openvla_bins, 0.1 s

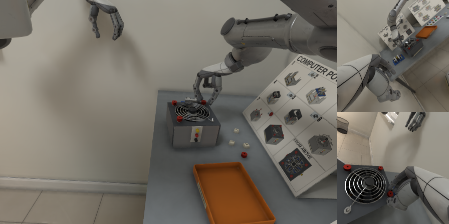R 128 -45 742, -9 86 51, -77 -38 51, 23, tips 15 31 134, 26 69 136, 7 71 136, -11 45 66. L -234 -290 798, -6 86 50, -99 -10 5, 49, tips 13 -18 134, 25 -84 135, 6 -84 135, -11 -84 131. Base. Camera 438, 7 -86 -50

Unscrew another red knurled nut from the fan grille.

128 128 128 126 156 146 57 128 128 128 128 128 128 128 128 128 128 127 129 128 128 128 128 128 128 122 128 128 128 128 128 128 128 128 128 128 128 128 128 128 128
